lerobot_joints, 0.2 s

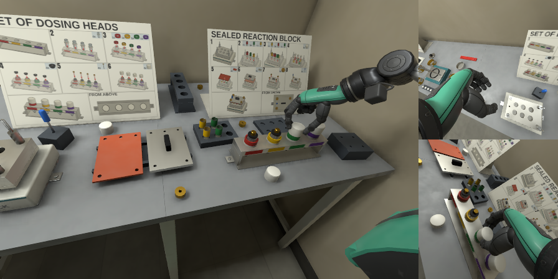R joints 67 114 -57 110 124 -52 -35, 423 -467 104, 1 0 -100, 89 46 1, 27, tips 16 25 124, 26 67 125, 7 68 125, -10 43 56, -22 42 51. L joints 129 50 -79 59 84 -98 45, 614 381 337, -5 -36 -93, -84 -48 23, 44, tips 15 -17 124, 21 -76 125, 4 -76 125, -12 -76 122, -28 -78 110. Torso joints 163. Base. Head -26 30. Camera 181 -38 391, 64 -38 -67, -43 -90 10
{"right_j1.pos": 66.7, "right_j2.pos": 113.8, "right_j3.pos": -56.6, "right_j4.pos": 109.9, "right_j5.pos": 123.5, "right_j6.pos": -52.1, "right_j7.pos": -35.4, "right_grip.pos": 28, "right_thumb_x.pos": 15.9, "right_thumb_y.pos": 25.2, "right_thumb_z.pos": 124.1, "right_index_x.pos": 25.6, "right_index_y.pos": 67.0, "right_index_z.pos": 124.8, "right_middle_x.pos": 7.2, "right_middle_y.pos": 67.9, "right_middle_z.pos": 125.3, "right_ring_x.pos": -10.4, "right_ring_y.pos": 43.1, "right_ring_z.pos": 55.9, "right_little_x.pos": -21.6, "right_little_y.pos": 41.9, "right_little_z.pos": 50.6, "left_j1.pos": 129.5, "left_j2.pos": 50.5, "left_j3.pos": -78.9, "left_j4.pos": 58.9, "left_j5.pos": 83.8, "left_j6.pos": -97.9, "left_j7.pos": 45.1, "left_grip.pos": 46, "left_thumb_x.pos": 15.0, "left_thumb_y.pos": -17.3, "left_thumb_z.pos": 124.4, "left_index_x.pos": 21.2, "left_index_y.pos": -76.1, "left_index_z.pos": 125.2, "left_middle_x.pos": 3.7, "left_middle_y.pos": -76.0, "left_middle_z.pos": 125.2, "left_ring_x.pos": -12.5, "left_ring_y.pos": -76.3, "left_ring_z.pos": 121.6, "left_little_x.pos": -27.6, "left_little_y.pos": -78.3, "left_little_z.pos": 109.6, "t1.pos": 163.4, "forward.pos": 0.0, "left.pos": 0.0, "turn_left.pos": 0.0, "pan.pos": -25.9, "tilt.pos": 30.1}

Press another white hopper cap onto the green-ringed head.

{"right_j1.pos": 66.2, "right_j2.pos": 113.2, "right_j3.pos": -58.0, "right_j4.pos": 109.7, "right_j5.pos": 123.3, "right_j6.pos": -50.9, "right_j7.pos": -36.1, "right_grip.pos": 13, "right_thumb_x.pos": 20.7, "right_thumb_y.pos": 67.5, "right_thumb_z.pos": 104.9, "right_index_x.pos": 21.0, "right_index_y.pos": 47.6, "right_index_z.pos": 118.1, "right_middle_x.pos": 5.7, "right_middle_y.pos": 46.3, "right_middle_z.pos": 115.9, "right_ring_x.pos": -9.8, "right_ring_y.pos": 42.6, "right_ring_z.pos": 55.7, "right_little_x.pos": -21.1, "right_little_y.pos": 41.9, "right_little_z.pos": 50.5, "left_j1.pos": 129.5, "left_j2.pos": 50.0, "left_j3.pos": -79.0, "left_j4.pos": 58.4, "left_j5.pos": 83.7, "left_j6.pos": -97.9, "left_j7.pos": 45.0, "left_grip.pos": 45, "left_thumb_x.pos": 14.9, "left_thumb_y.pos": -16.5, "left_thumb_z.pos": 124.6, "left_index_x.pos": 21.1, "left_index_y.pos": -76.2, "left_index_z.pos": 125.1, "left_middle_x.pos": 3.7, "left_middle_y.pos": -76.0, "left_middle_z.pos": 125.2, "left_ring_x.pos": -12.4, "left_ring_y.pos": -76.5, "left_ring_z.pos": 121.6, "left_little_x.pos": -27.6, "left_little_y.pos": -78.5, "left_little_z.pos": 109.6, "t1.pos": 162.8, "forward.pos": 0.0, "left.pos": 0.0, "turn_left.pos": 0.0, "pan.pos": -25.9, "tilt.pos": 30.1}
